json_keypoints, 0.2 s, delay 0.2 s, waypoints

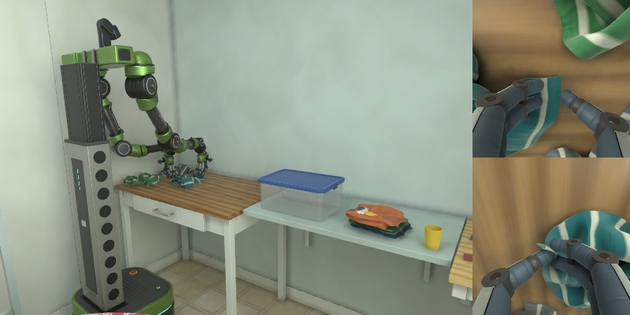R 664 5 824, -5 10 -99, -99 -12 4, 0, tips 0 -6 142, 12 7 143, -12 6 144. L 525 187 809, 0 -2 -100, 7 100 -2, 19, tips 0 19 146, 12 -17 147, -12 -17 147. Base. Camera -900 -1712 1400, 73 65 -20, 66 -75 -2
{"right": {"points": [669.9, -6.2, 943.6, 674.1, 6.5, 823.9, 654.3, 4.1, 824.7], "thumb": [0.0, -6.2, 141.6], "index": [11.5, 6.6, 143.4], "middle": [-11.5, 6.2, 143.8]}, "left": {"points": [525.4, 189.5, 929.3, 526.3, 207.0, 808.9, 523.5, 167.9, 809.6], "thumb": [0.0, 18.9, 145.7], "index": [11.5, -17.4, 146.7], "middle": [-11.5, -17.5, 146.7]}, "base": [0.0, 0.0, 0.000]}

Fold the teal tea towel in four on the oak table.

{"right": {"points": [670.0, -4.8, 943.0, 674.4, 7.0, 823.2, 654.2, 4.6, 824.0], "thumb": [0.0, 10.4, 131.8], "index": [11.5, -6.1, 137.3], "middle": [-11.5, -7.3, 137.4]}, "left": {"points": [528.8, 185.1, 923.6, 530.2, 206.4, 803.1, 526.8, 159.6, 804.0], "thumb": [0.0, 22.0, 145.7], "index": [11.5, -21.1, 146.7], "middle": [-11.5, -21.2, 146.7]}, "base": [-0.1, -0.5, 0.000]}
